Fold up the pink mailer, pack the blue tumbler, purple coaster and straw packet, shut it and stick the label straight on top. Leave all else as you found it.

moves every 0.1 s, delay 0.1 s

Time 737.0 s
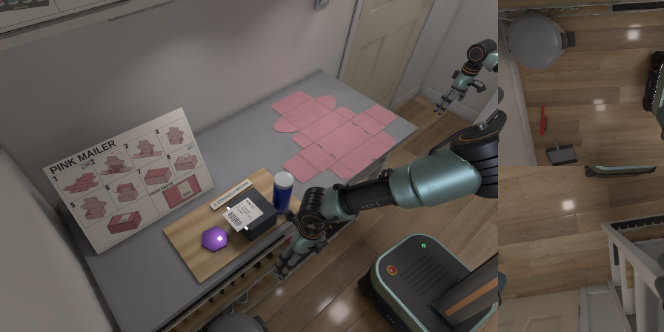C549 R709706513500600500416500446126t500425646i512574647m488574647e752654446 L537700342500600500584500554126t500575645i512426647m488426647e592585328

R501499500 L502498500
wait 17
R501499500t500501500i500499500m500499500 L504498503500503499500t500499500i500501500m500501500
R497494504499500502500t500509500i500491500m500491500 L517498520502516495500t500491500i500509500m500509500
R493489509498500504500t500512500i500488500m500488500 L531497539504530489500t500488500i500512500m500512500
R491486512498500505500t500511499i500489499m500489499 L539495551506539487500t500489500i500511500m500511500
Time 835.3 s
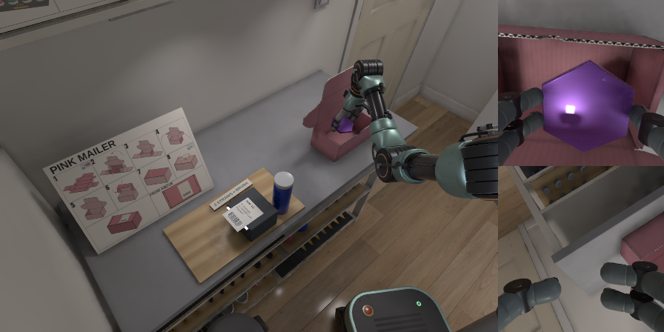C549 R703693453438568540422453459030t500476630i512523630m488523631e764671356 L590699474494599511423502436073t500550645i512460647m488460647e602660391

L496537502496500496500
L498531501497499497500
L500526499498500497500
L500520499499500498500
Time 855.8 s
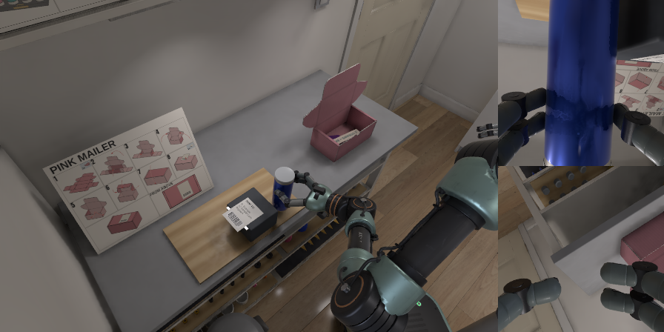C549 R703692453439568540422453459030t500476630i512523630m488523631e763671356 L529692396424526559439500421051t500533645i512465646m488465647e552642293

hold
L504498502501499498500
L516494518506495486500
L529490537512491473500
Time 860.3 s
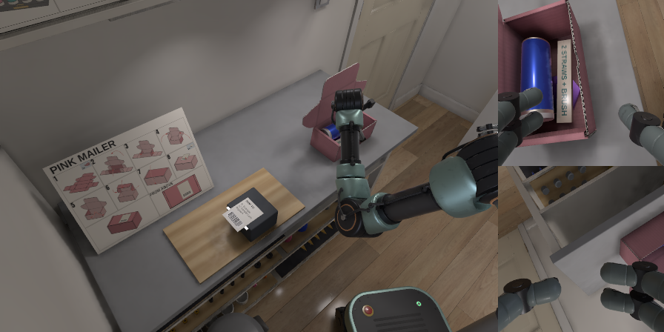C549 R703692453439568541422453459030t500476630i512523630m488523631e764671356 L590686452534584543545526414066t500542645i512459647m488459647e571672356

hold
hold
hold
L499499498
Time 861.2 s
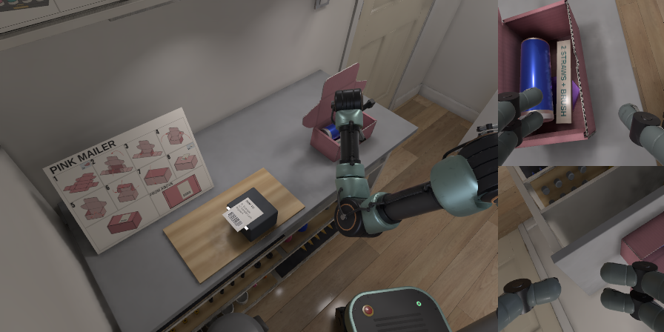C549 R703692453438568540422453459030t500476630i512523630m488523631e764671356 L590686452534584543545526414066t500542645i512459647m488459647e570671355

B509493518
L500499500 B517487534
B523482547
B529477560
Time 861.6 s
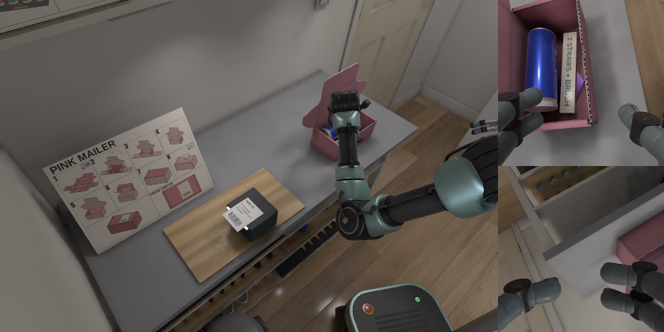C549 R696692462435568535425453453030t500476630i512523630m488523631e764671370 L583686451531583546552526418066t500542645i512459647m488459647e572671353

B534474569
B537472575
B538472576
B538472576
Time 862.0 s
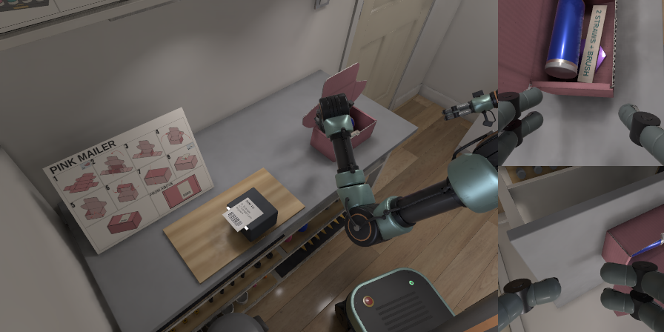C549 R676693482429568521437453438030t500476630i512523630m488523631e762671406 L568686448520584551568526431066t500542645i512459647m488459647e577671349

B537473573
B533475567
B527479557
B522483547
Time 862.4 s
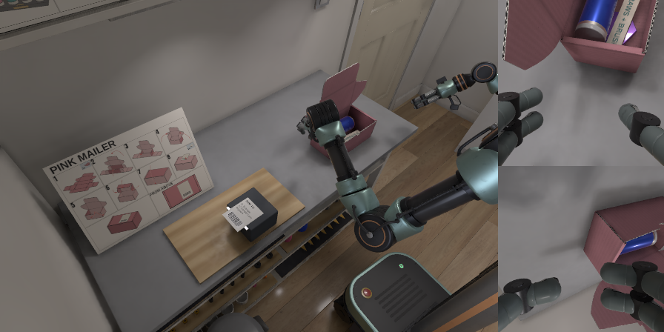C549 R654693496427568507450453427030t500476630i512523630m488523631e753671438 L554686442510584554580525445066t500542645i512459647m488459647e582671346

B515488532
B508494517
hold
hold
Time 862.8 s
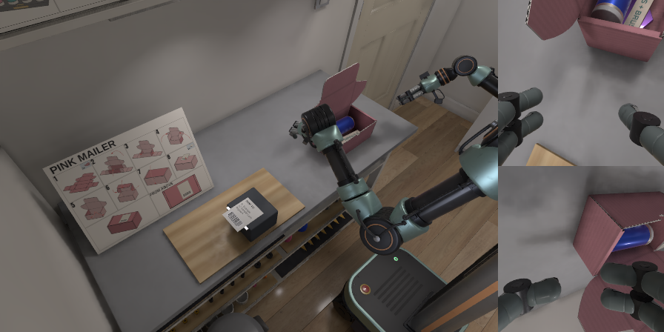C549 R646693500426568502455453424030t500476630i512523630m488523631e749671448 L550686439507584554583526450066t500542645i512459647m488459647e584671346

hold
hold
hold
R488491505479506501500t500501500 L497496510499503497500t500495500i500505500m500505500
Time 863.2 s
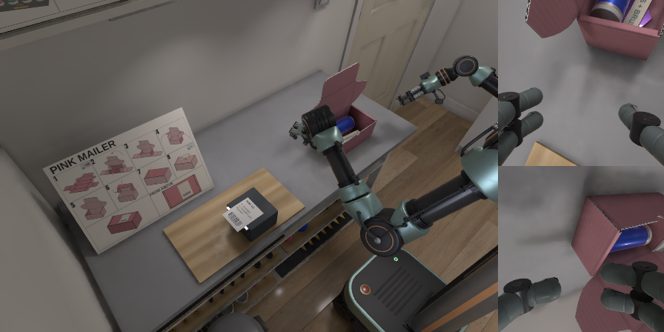C549 R646692499426568503454453424030t500476630i512523630m488523631e749671448 L550686439507584554583526450066t500542645i512459647m488459647e584671346

R475482507459513501500t500504499i500498500m500498499 L495492519499506494500t500488500i500512500m500512500
R468477510450515500500t500503500i500497500m500497500 L493491525499507493500t500488500i500512500m500512500
R467477510448515499500t500503499i500498499m500498499 L493491525499508493500t500488500i500512500m500512500
R468475510448514498500t500505497i500496498m500495498 L494489524499508493500t500488500i500512500m500512500
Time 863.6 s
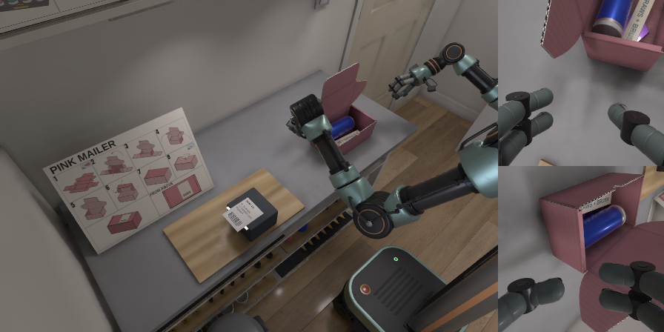C549 R636686502424562479446422468025t500479629i512521630m488521630e735673456 L548684447518583552580518443044t500531646i512470647m488469647e581669356

R469474509448513497500t500499500i500499500m500499500 L495488523499508493500t500496499i500503499m500503499
R470474510448512495500t500501500i500497500m500497500 L497488523498508492500t500489497i500509498m500509498
R470474511448511494500t500498501i500501501m500500501 L499489523498509492500t500498500i500502500m500501500
R468473512447510493500t500499501m500501501 L502488524499511491500t500491498i500507499m500507499
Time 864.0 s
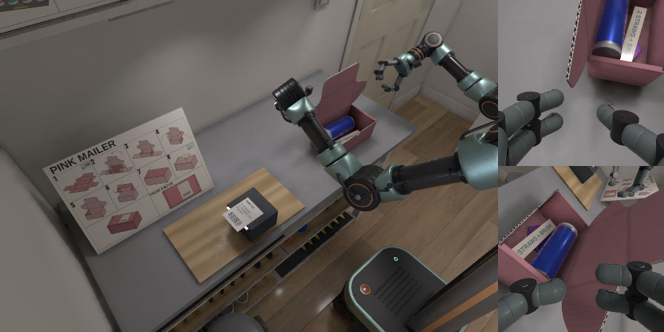C549 R623675506421540454442428538021t500480628i512518630m488518630e716669467 L546679457533582547574508434024t500520644i512479646m488479646e577662372

R468474512447508492500i500501501 L505489523499512490500t500501502i500501501m500501501
R469474513448507492500 L509488522499512490500t500497499i500503499m500503499
R471475512451506492500 L511488520500512491500t500504502i500499501m500499501
R483484507469503495500 L508492511500508494500t500503501
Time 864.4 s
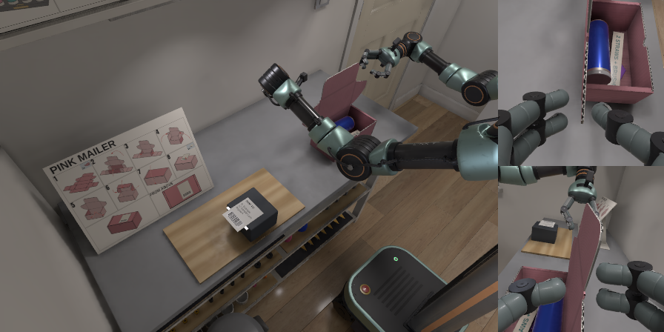C549 R608663512417505444444489582023t500479629i512520631m488519631e697658476 L549675467554575538561496421019t500518644i512482646m488481646e573648390

R494492501 Lm500499501
L502498498
hold
hold
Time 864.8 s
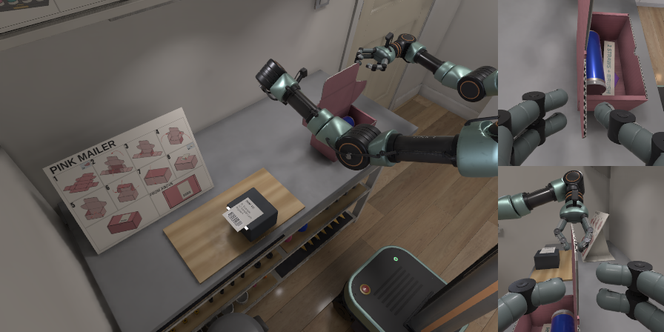C549 R606661513417500444444499583023t500479629i512519631m488519631e695657476 L551674468557574536558495419023t500520646i512481647m488480647e573646392

R501500500
L500500500
hold
hold
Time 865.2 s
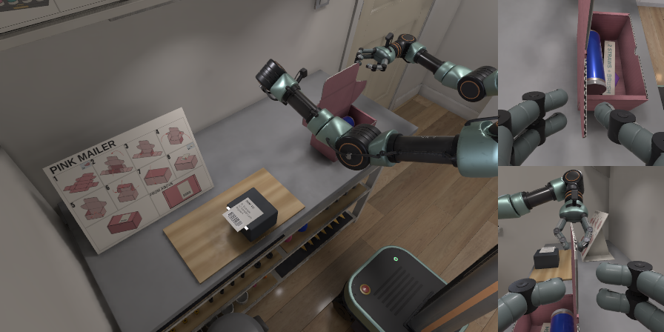C549 R606661513417500444444499583023t500479629i512519631m488519631e696657476 L550674469557574536558495419023t500521646i512481647m488480647e573646392

hold
R493499492499500500500 L508506501501497501500
R485499485 L514514504501495501500
R480499481 L517519506
R481498482 L515517507
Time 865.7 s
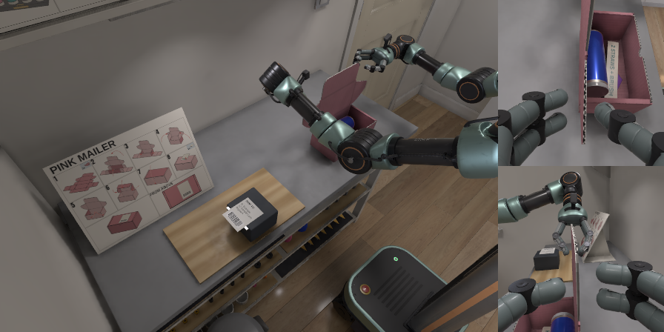C549 R603661510417500444444500583023t500479629i512519631m488519631e694658475 L553677470555574538561496421023t500521646i512481647m488480647e575650390

R486499487 L511513506
R491499491 L508508504
L504503502
hold
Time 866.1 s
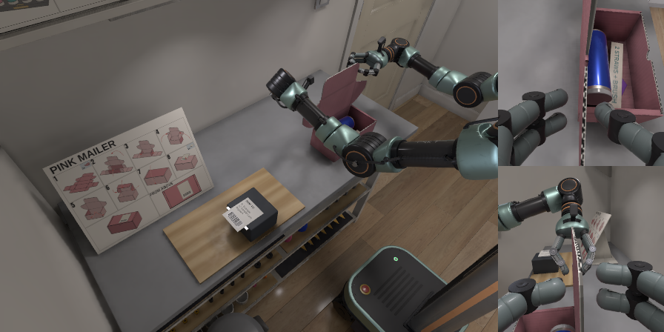C549 R597661505417500444444500583023t500479629i512519631m488519631e691660471 L558683472555574539562496421023t500521646i512481647m488480647e579652391

R501499499
hold
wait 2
R500498499 L501499498
L501498498
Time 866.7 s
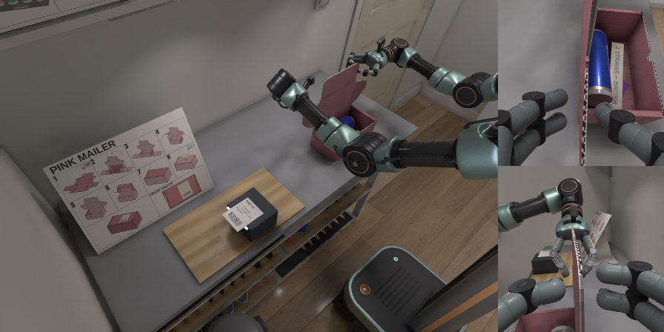C549 R596661505417500444444500583023t500479629i512519631m488519631e690660471 L558683473555574539562496421023t500521646i512481647m488480647e579652391

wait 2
L501499499
hold
Rt500505500i500495500m500495500 Lt500495500i500505500m500505500
hold
Rt500505500i500495500m500495500 Lt500495500i500506500m500505500
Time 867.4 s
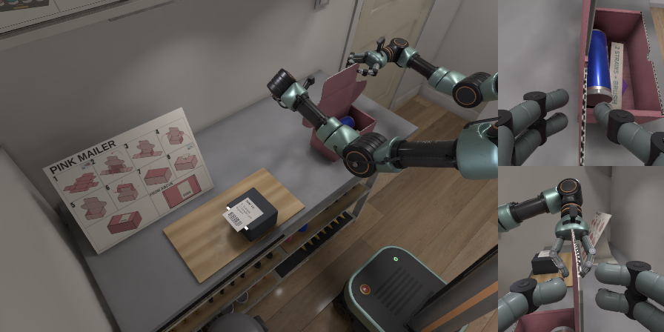C549 R596661505417500444444500583016t500483629i512516631m488516631e690660471 L558683473554574539562496421017t500517646i512484647m488483647e579653391

Rt500503500i500495500m500495500 Lt500495500i500506500m500505500
Rt500502500i500495500m500495500 Lt500495500i500506500m500505500
Rt500503500i500495500m500495500 Lt500495500i500506500m500505500
Rt500503500i500495500m500495500 Lt500495500i500506500m500505500
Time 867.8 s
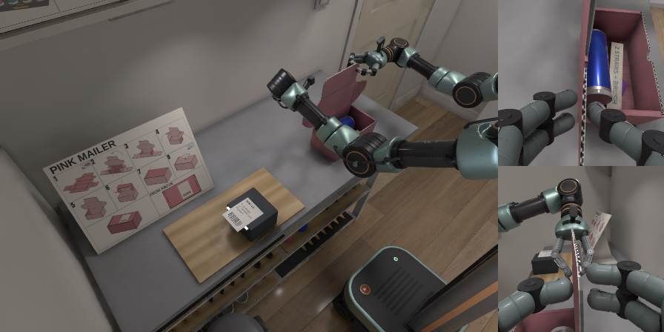C549 R596661505417500444444500583009t500486629i512511631m488511631e690660471 L558683473555574539562496421006t500512646i512489647m488488647e579653391

Rt500504500i500495500m500495500 Lt500497500i500506500m500505500
Rt500504500i500495500m500495500 Lt500500499m500506500
Rt500504500i500496500 Lt500495498i500504498m500503499
Rt500501499i500498499m500499499 Lt500487494i500509495m500507496
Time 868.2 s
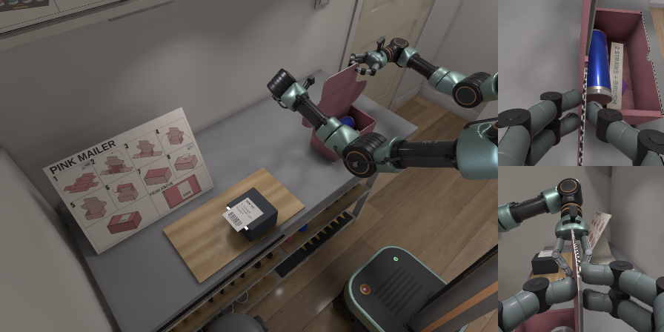C549 R596661505417500444444500583000t500489630i512507631m488506631e690660471 L558683472554574539562496421001t500511646i512494648m488493647e579653391

Rt500505495i500495496m500496496 Lt500480490i500513493m500511494
Rt500509493i500492494m500492494 Lt500480490i500514493m500512494
Rt500510493i500492494 Li500515492m500513493
R503499496507499505500t500510494i500491495m500492496
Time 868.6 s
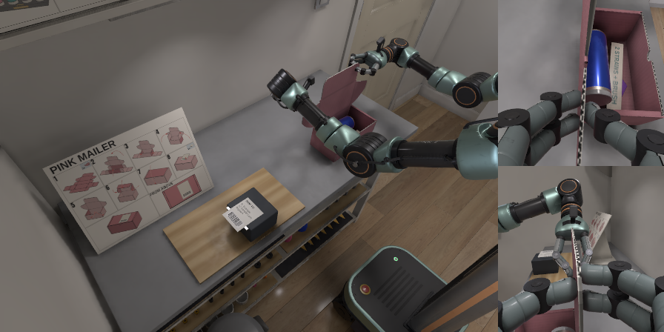C549 R596661505417500444444500583000t500490629i512506630m488505630e690660471 L558683473555574539562496421000t500508645i512494647m488493646e579653391

R507500492520498516500
R511502487532497525500 Lm500513494
R514506483537496529500
R515511482540495529500
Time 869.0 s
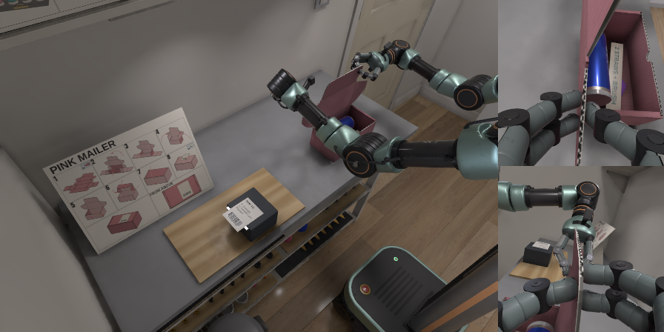C549 R600661500420497440448454572000t500490629i512508631m488504630e692662469 L558683472554574539562496421000t500508645i512494646m488493646e579653391

R515517482544495530500t500511492i500488493m500494496
R512522485545496530500
R510526488546497530500
R508527492546498529500
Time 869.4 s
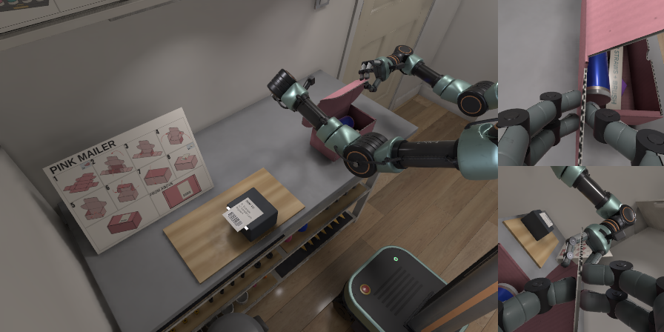C549 R604667494423502436472409531000t500490629i512507631m488505630e695665466 L558683472554574539562496421000t500508645i512494646m488493646e579653391

R505527495546499529500
R502527499545500528500
R499525502541501526500
R497521504537502523500
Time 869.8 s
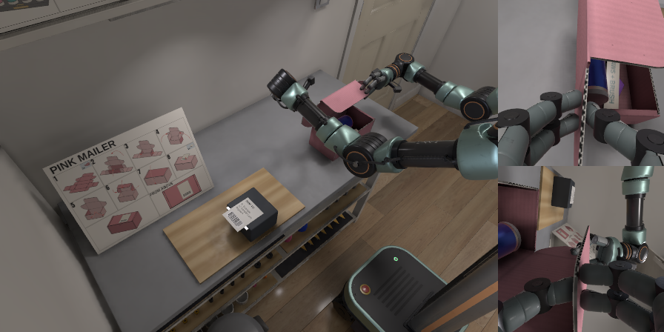C549 R605680493420511441515408463000t500490629i512506631m488506630e698669462 L558683472554574539562496421000t500508645i512494646m488493646e579653391

R496516505530502519500
R497511504522502513500
R499506502512502507500
R501499499499501498500
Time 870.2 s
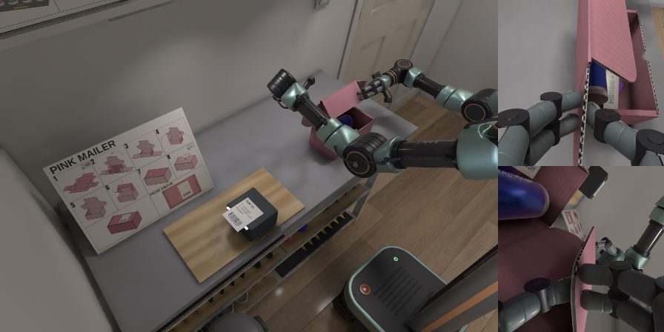C549 R604685495416512447531429436000t500490629i512506631m488506630e698669461 L558683473554574539562496421000t500508645i512494646m488493646e579653391

R503493496484499488500
R504488495474498482500
R505486495471498479500
R504485495471499479500
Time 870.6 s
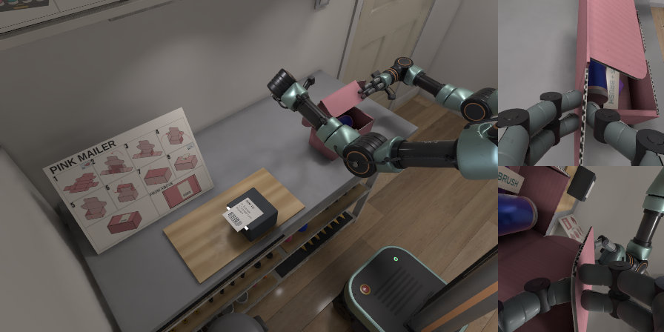C549 R605682494419512442518412456000t500490629i512506630m488506630e698669462 L558683473554574539562496421000t500508645i512494646m488493646e579653391

R503484497472499480500
R502483498472500482500
R501483499472500482500
R501487499478500485500
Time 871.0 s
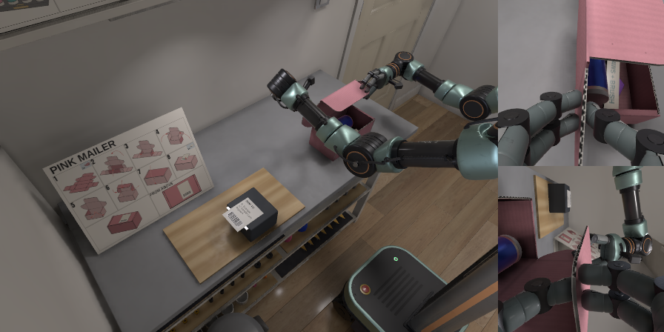C549 R606675493423508437491400498000t500490629i512505630m488507630e696667464 L558683473554574539562496421000t500508645i512494646m488493646e579653391

R501492499488499492500
hold
hold
hold
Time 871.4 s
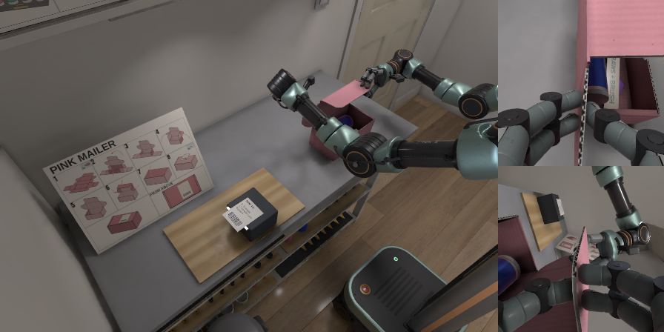C549 R606673493424507435484402508000t500490629i512505630m488507630e696666465 L558683473554574539562496421000t500508645i512494646m488493646e579653391

R502498498498500499500t500505496i500496497m500495498
R504497500496501498500t500500501i500499500m500499500
R513494509491501494500t500498500i500501500m500502500
R522490519485501489500t500497500i500503500m500503500
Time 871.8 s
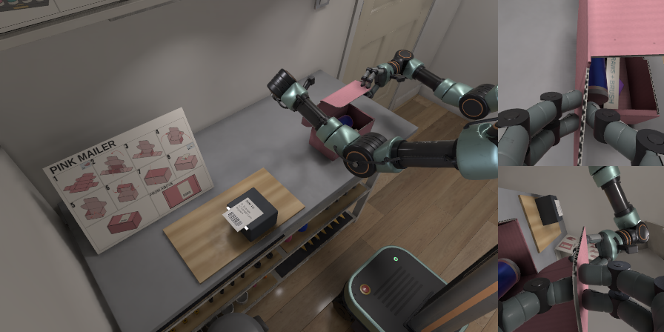C549 R607672494424506436480403515001t500489630i512506631m488507631e697667465 L558683473555574539562496421000t500508645i512494646m488493646e579653391

R523491526484504479500t500496499i500504499m500504499
R517495526486507470500t500493500i500510500m500508500
R507500525487510462500t500493500i500512500m500510500
R499504524488514458500
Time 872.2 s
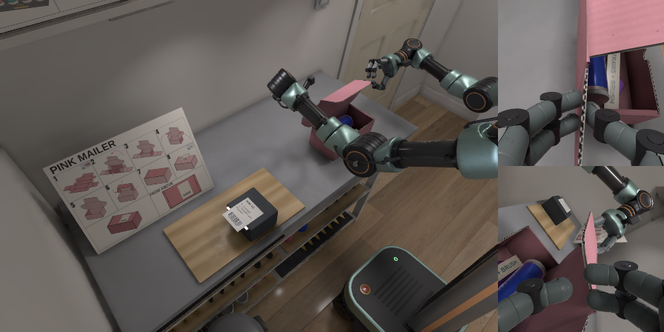C549 R614671505423522440448423537015t500482630i512514630m488515630e701663472 L558683473554574539562496421000t500508645i512494646m488493646e579653391

R496506523489518457500t500497500
R497506521490520458500
R498507518490522458500
R497510513490523460500
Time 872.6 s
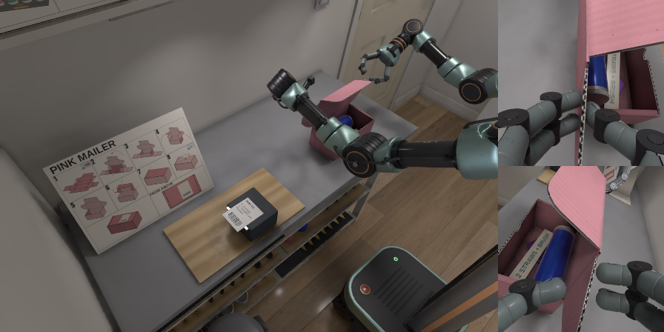C549 R613675514431554452429463560023t500479629i512519630m488519630e697659475 L558683473554574539562496421000t500508645i512494646m488493646e579653391

R492517502493518470500
R486521492496511481500
R486520488498505491500
R489514490
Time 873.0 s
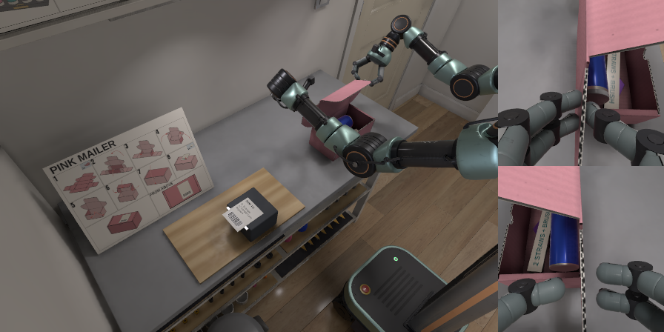C549 R608683514446574459437497578023t500479630i512520630m488519631e686655474 L558683473554574539562496421000t500508645i512494646m488493646e579653391

R495509494
hold
R501499499
hold
Rt500505500i500496500m500496500 Lt500483491i500513494m500513494
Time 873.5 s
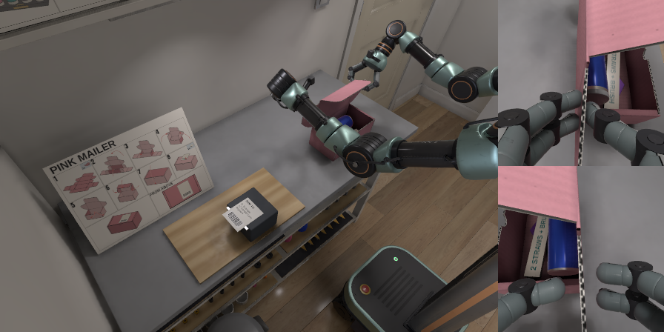C549 R607686513447574459437497578023t500479630i512520630m488519631e685655473 L558683473554574539562496421000t500508645i512494646m488493646e579653391

Rt500506500i500495500m500495500 Lt500486493i500511495m500511495
R501499499m500495500 Lt500487494i500510496m500510496
Rt500504500i500495500m500495500 Lt500489495i500509496m500509496
Ri500495500m500495500 Lm500508496
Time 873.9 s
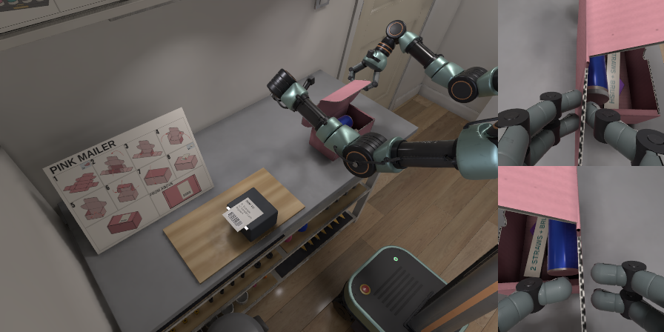C549 R607686513446574460437497578012t500485630i512515630m488514631e685655473 L558683473554574539562496421000t500508645i512494647m488493646e579653391

Rt500503500i500495500m500495500 Lt500490496i500508497
Rt500503500i500495500m500495500 Lm500507497
Rt500504500i500495500m500495500 Lt500491496
Rt500504500i500495500m500495500
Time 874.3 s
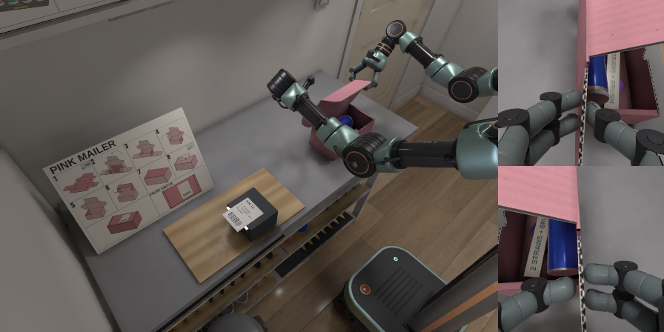C549 R607686513446574460437497578003t500489630i512509631m488508631e685655473 L558683472555574539562496421000t500509646i512494647m488493646e579653391

Rt500504500i500495500m500496500 Li500507497
Rt500500499i500499499m500499499
Rt500502497i500498498m500498498 Lm500506497
Rt500504496i500497497m500497497
hold
R501499499500502499500t500505497i500496498m500496498 L501499499500498500500
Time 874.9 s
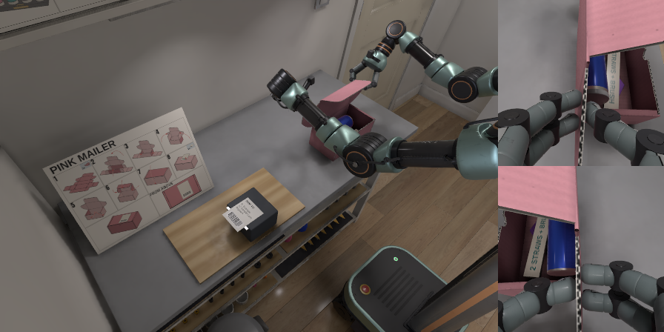C549 R607686513446574459437497578000t500490629i512507630m488506630e685655473 L558683473555574539562496421000t500509646i512494647m488492646e579653391

R502498497497507498500 L503499497501492501500
R503498495495513497500 L506499495501484500500
R504499493492520497500t500504498 L509499494498478496500
R504499491489525496500 L510499493495474491500
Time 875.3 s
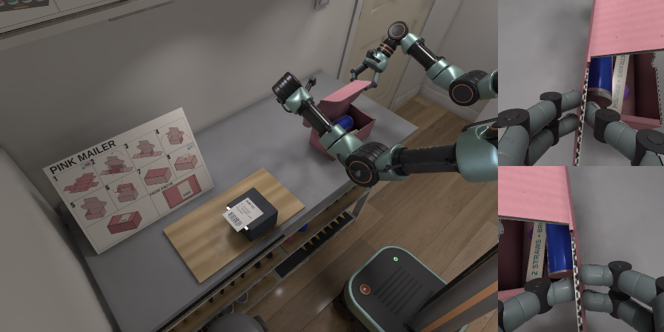C549 R607686512443574464452505587000t500490629i512506630m488507630e688660470 L559683471547574549576495435000t500508645i512494647m488492646e583660385

R503499489486528497500 L511499494495472487500
R501499488485530499500 L513500496496469486500
R498499487484532501500 L514500499498468485500t500493497m500510497
R496499487485531503500 L516500500500469484500
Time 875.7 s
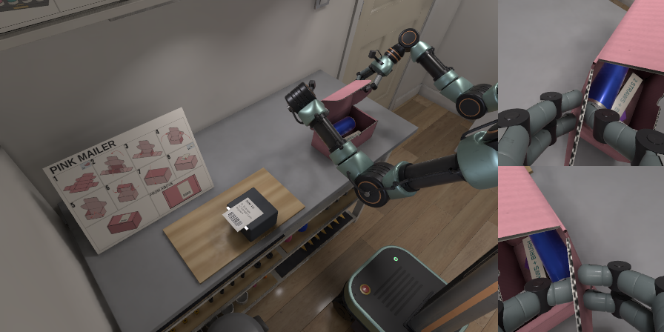C549 R608686509434570474486521597000t500490629i512506630m488508631e693666464 L562683469537571560592479468000t500507645i512494647m488490646e587667378

R494499487485531505500 L516501502503469484500
R493500488486531507500 L515501504505470485500
R492500490488528508500 L513501505506472487500t500491496m500507498
R492500492492523508500 L511501505506476490500
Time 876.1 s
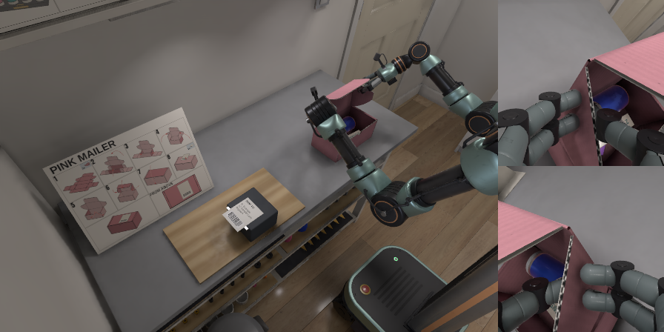C549 R607686505422562494525540588003t500488631i512508630m488508630e699674452 L566683470521562575591460507001t500510646i512493647m488492646e598675368

R495501492497516508500 L511502503507485496500
R499502492503508508500t500508494i500496499 L511504500509493501500
R503505489510503510500 L512507496513497506500
R506507487515500513500 L514510493517500510500
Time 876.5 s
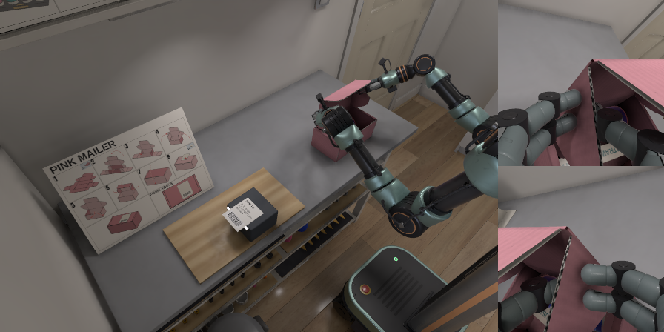C549 R606686504416553509537544582005t500487632i512508630m488509630e702679440 L569683469506554584588457521003t500511646i512492647m488489647e610679363

R508510484517499515500 L515513490519501513500
R507512485518499516500 L515516491520502514500
R506515487518498516500 L513518492520503514500
R505516489518497515500t500509493i500496501m500494499 L511520493519503514500
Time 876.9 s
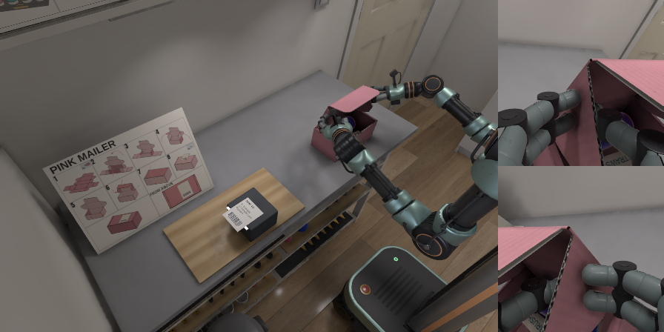C549 R610689498406527521528528592005t500486632i512509629m488509630e714682424 L574687464497528596596474510004t500511646i512491647m488488647e624682346

R504517490518498513500 L509520495517503514500
R503518491517499512500 L509521496516503513500
R502518492517499512500 L507520496514503513500
R501517494516498511500 L506520497513503513500
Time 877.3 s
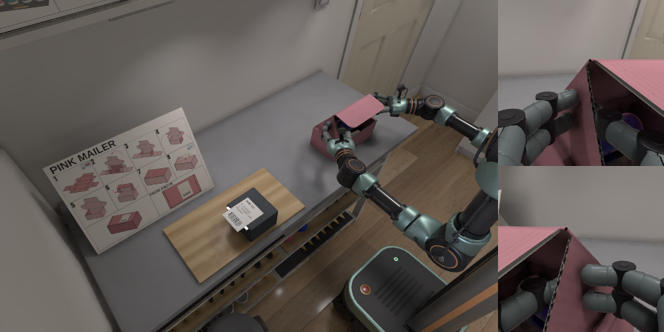C549 R613694495403504523524509597005t500486632i512509629m488509630e719682420 L576693461495504600600492505004t500511646i512490647m488488648e628682341

R500515496514499509500t500510492i500497502 L505517499512503511500
R499511498509499505500 L503512500507502507500
L502506501502502503500
hold
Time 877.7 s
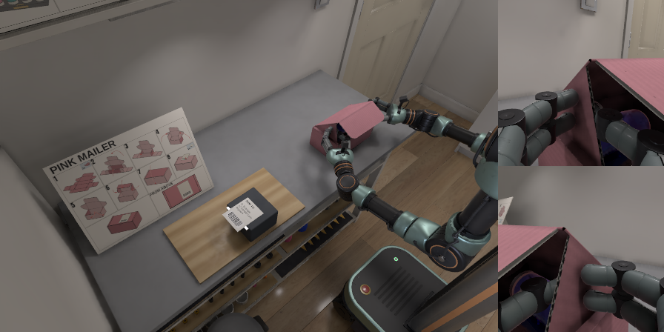C549 R614697494403493523523498597005t500487632i512508629m488509630e719682420 L577697460495493600600502505004t500511646i512490647m488489648e628682341

hold
R497501500500499498500t500508494i500498501m500496499 L501501502498502500500t500492496i500508497m500508497
R497501500500499497500t500503498i500499501m500498500 L500500502497503500500t500497499i500503499m500503499
Rt500499500i500501500m500501500 L500500502497503500500t500501500i500499500m500499500
